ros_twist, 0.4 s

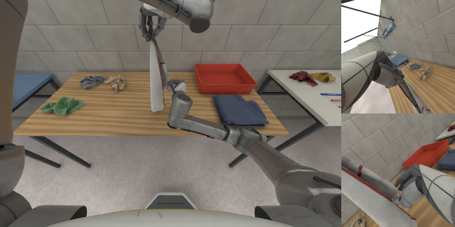R 670 11 254, 70 63 -34, 67 -74 0, 24, tips 15 30 134, 25 71 135, 6 69 135, -11 70 131. L 675 80 483, 31 33 -89, -27 -87 -42, 0, tips 17 -43 135, 25 -53 135, 4 -50 135, -12 -51 131. Base. Head 0 49. Camera 134 -1 622, 66 0 -75, 0 -100 0

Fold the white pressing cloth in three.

right_twist: {linear: {x: 0.000, y: 0.000, z: 0.000}, angular: {x: 0.00, y: 0.00, z: 0.00}}
right_gripper: {position: 0.014}
right_thumb: {thumb_x: 0.001, thumb_y: 0.007, thumb_z: 0.001}
right_index: {index_x: 0.000, index_y: -0.012, index_z: 0.000}
right_middle: {middle_x: 0.000, middle_y: -0.015, middle_z: 0.000}
right_ring: {ring_x: 0.000, ring_y: -0.015, ring_z: 0.000}
left_twist: {linear: {x: 0.000, y: 0.000, z: 0.000}, angular: {x: 0.00, y: 0.00, z: 0.00}}
left_gripper: {position: 0.000}
left_thumb: {thumb_x: 0.000, thumb_y: 0.000, thumb_z: 0.000}
left_index: {index_x: 0.000, index_y: 0.000, index_z: 0.000}
left_middle: {middle_x: 0.000, middle_y: 0.000, middle_z: 0.000}
left_ring: {ring_x: 0.000, ring_y: 0.000, ring_z: 0.000}
cmd_vel: {linear: {x: 0.000, y: 0.000}, angular: {z: 0.000}}
head: {pan: 0.00, tilt: 0.00}
